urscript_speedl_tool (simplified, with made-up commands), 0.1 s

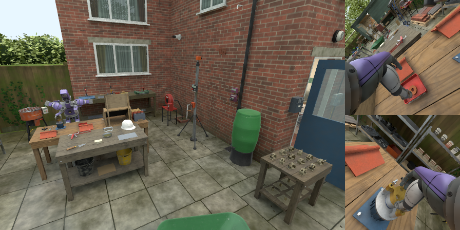R -2107 1154 2912, -9 100 0, -79 -7 -61, 47, tips 15 14 125, 24 78 126, 6 74 126, -10 43 56. L -1843 1094 3059, 9 100 1, -43 3 90, 49, tips 15 -3 124, 15 -90 125, 6 -44 74, -10 -40 66. Base. Camera 2097, 0 34 94, 100 -1 0

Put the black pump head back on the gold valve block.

right: speedl(in_tool([-0.022, 0.042, -0.181, 0.00, 0.00, 0.00]), a=5)
right: rq_move(111)
right: set_thumb([0.001, -0.024, 0.000])
right: set_index([0.001, 0.043, 0.001])
right: set_middle([0.001, 0.056, 0.000])
right: set_ring([0.000, -0.010, 0.021])
left: speedl(in_tool([0.000, 0.000, 0.000, 0.00, 0.00, 0.00]), a=5)
left: rq_move(124)
left: set_thumb([0.000, 0.000, 0.000])
left: set_index([0.000, 0.000, 0.000])
left: set_middle([0.000, 0.000, 0.000])
left: set_ring([0.000, 0.000, 0.000])
set_base([0.000, 0.000, 0.00])
